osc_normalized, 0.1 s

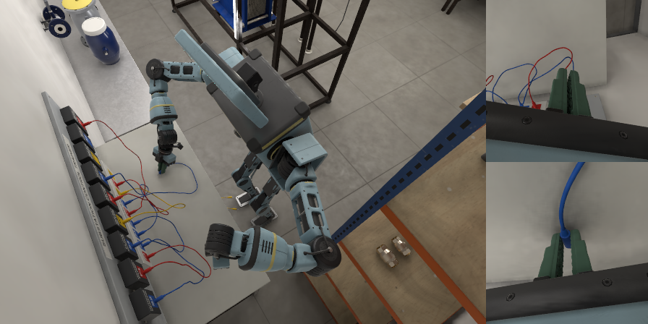R 474 -208 802, 46 18 -87, -36 93 0, 12. L 428 381 1139, 6 -3 -100, 42 91 0, 3. Base. Camera 452 580 2128, -24 -41 -88, -86 51 -1

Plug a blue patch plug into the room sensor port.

[-0.076, 0.001, 0.077, 0.000, 0.000, 0.000, 0.99, 0.000, 0.000, 0.000, 0.000, 0.000, 0.000, 0.88, 0.000, 0.000, 0.000]
